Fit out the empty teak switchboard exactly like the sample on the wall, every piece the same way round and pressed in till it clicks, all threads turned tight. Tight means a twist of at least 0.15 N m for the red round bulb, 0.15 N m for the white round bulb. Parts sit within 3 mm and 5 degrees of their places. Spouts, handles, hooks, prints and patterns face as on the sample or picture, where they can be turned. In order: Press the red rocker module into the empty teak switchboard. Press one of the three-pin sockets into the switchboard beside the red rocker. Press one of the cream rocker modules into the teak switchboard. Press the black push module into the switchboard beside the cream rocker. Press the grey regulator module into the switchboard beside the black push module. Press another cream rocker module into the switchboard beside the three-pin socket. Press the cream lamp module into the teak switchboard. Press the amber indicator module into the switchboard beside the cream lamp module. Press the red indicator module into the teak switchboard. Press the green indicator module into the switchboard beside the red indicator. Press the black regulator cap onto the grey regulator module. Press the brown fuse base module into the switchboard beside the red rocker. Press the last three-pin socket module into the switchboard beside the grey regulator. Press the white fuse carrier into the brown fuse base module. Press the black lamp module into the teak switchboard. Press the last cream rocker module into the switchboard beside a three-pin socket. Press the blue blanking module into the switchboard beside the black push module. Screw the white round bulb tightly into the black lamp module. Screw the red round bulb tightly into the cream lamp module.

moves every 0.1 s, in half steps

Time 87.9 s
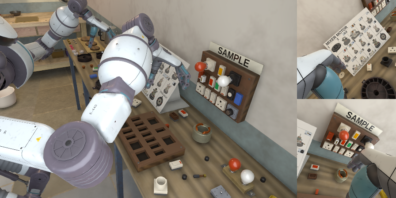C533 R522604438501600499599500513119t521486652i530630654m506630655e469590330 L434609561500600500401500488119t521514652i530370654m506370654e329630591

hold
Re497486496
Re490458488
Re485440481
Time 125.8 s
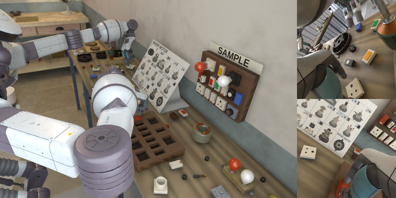C533 R492654454501600501589499546005t521540653i524575654m509555591e483589326 L471657616528595490535500594035t521481653i522404655m508446593e386608577

Rm500500497
R501534498t501503500i500498500m500499499
R501522498t501499500i500502500m500500502e502502501
R501506498t500493501i499507501e500492504
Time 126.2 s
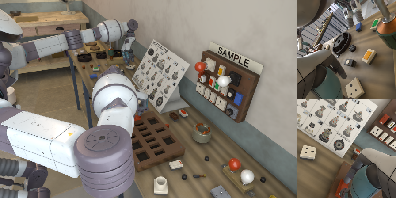C533 R492653454500600501589499546005t521539653i524575654m509554590e483589326 L472657616528595489535500594035t521481653i522404655m508446593e386608577

R498494499t500489501i498512501m500500503e501490503
R498490499t500488501i498514501m500500502e500492500
Rt500494500i499508500
Ri500502500
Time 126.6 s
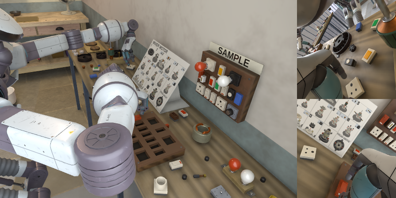C533 R492652454500600500589500546022t521529654i522588655m509554593e483588326 L472657616528595489535500594035t521481653i522404655m508446593e386608577

Rt500501500i500499500
Ri500498500 L500502500
L500506500
L500510500
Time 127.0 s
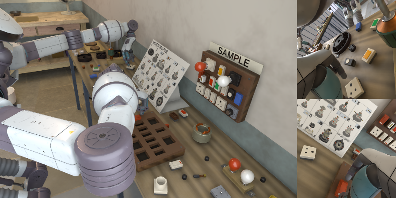C533 R492652454500600500589500546021t521529654i522587655m509554593e483588326 L472658616528595489535500594035t521481653i522404655m508446593e386608577

L500516500
L500522500
L500526500
L500524500t500499500i500501500
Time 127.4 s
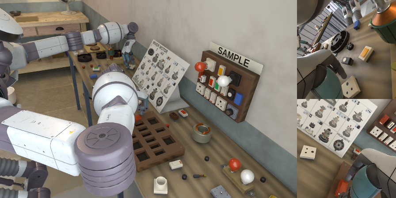C533 R492652454500600500589500546021t521529654i522587655m509554593e483588326 L472662616528595489535500594035t521481653i522404655m508446593e386610577

L500520500t500495500i500505500
L500514500
Li500505500
Lt500496500i501505500
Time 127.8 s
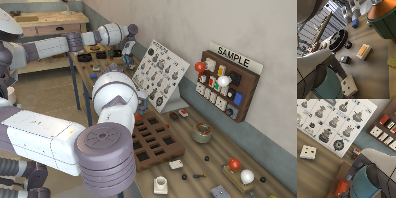C533 R492652454500600500589500546021t521529654i522587655m509554593e483588326 L472664616528595489535500594028t522476653i522409655m508446593e386612576

L500500500
Lt500497500i501505500
Rt500499500i500501500 L500498500i500503500
R503492499500498500500t500496500i499504500 L500490500t501492499i501508499m500500497
